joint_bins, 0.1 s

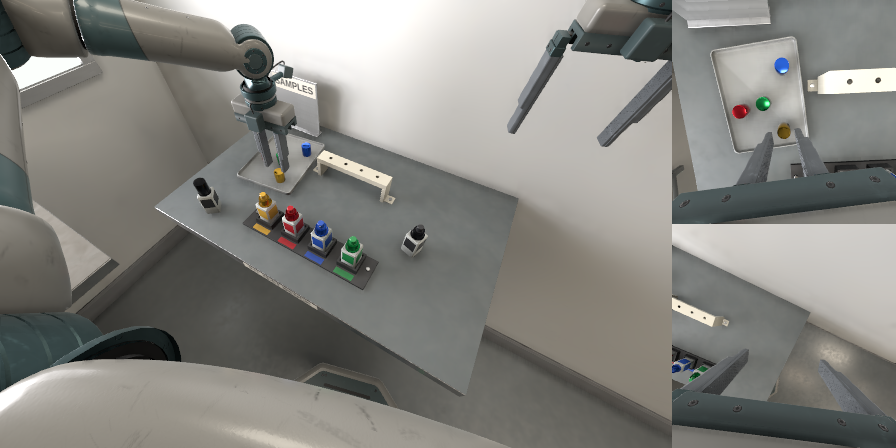R joints 120 42 -103 101 -68 93 -124, 584 -242 268, 0 0 -100, 0 -100 0, 128. L joints 110 46 -122 103 100 -71 41, 601 297 63, 0 0 -100, -19 -98 0, 39. Torso joints 671. Base. Camera 127 18 536, 56 14 -81, 25 -97 0

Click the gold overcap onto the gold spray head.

128 128 128 128 128 128 128 255 128 128 128 128 128 128 128 79 128 128 128 128
